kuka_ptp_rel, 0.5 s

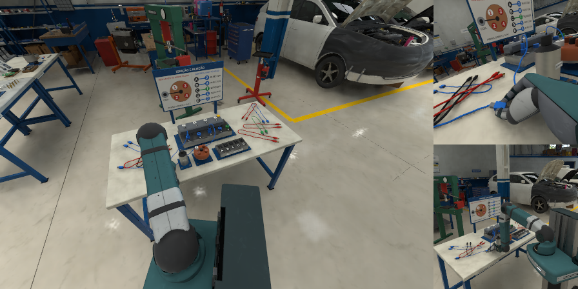R joints 63 64 117 -65 68, 346 -484 812, 78 -30 -55, -36 -93 0, 4, tips 16 33 124, 16 59 125, 7 45 63. Torso joints 673. Base. Head -85 45. Camera -53 92 1628, 6 -71 -71, -100 -9 0

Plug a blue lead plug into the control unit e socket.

PTP_REL {A1 0.05, A2 -3.64, A3 2.42, A4 1.20, A5 -0.01}
GRIP(0.0)
SET_thumb({thumb_x -0.3, thumb_y 1.0, thumb_z 0.0})
SET_middle({middle_x 0.0, middle_y -0.1, middle_z -1.3})
